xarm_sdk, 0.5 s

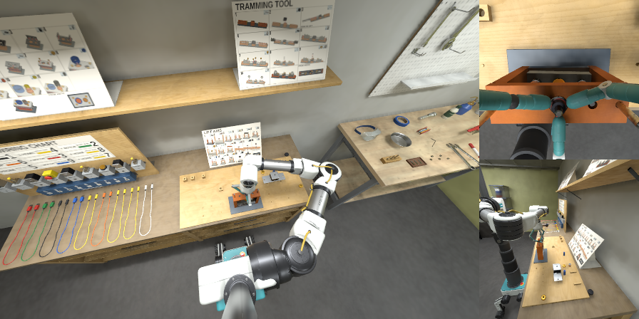R 373 -130 147, 4 0 -100, -51 -86 -2, 20, tips 0 -17 166, 14 8 167, -14 8 167. Base. Camera 50 -23 1088, 53 -11 -84, -21 -98 0
arm.set_servo_cartesian([373.0, -130.4, 147.1, -178.8, -1.8, -31.0])
arm.set_gripper_position(96)
arm.move_thumb(0.0, -16.9, 166.0)
arm.move_index(14.4, 7.9, 166.7)
arm.move_middle(-13.6, 7.6, 166.7)
base.move(0.0, 0.0, 0.0)

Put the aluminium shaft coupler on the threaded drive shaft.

arm.set_servo_cartesian([373.6, -130.7, 195.2, -178.8, -1.8, -31.0])
arm.set_gripper_position(109)
arm.move_thumb(0.0, -17.6, 166.9)
arm.move_index(15.4, 8.8, 167.2)
arm.move_middle(-15.3, 8.7, 167.2)
base.move(0.0, -0.2, 0.0)
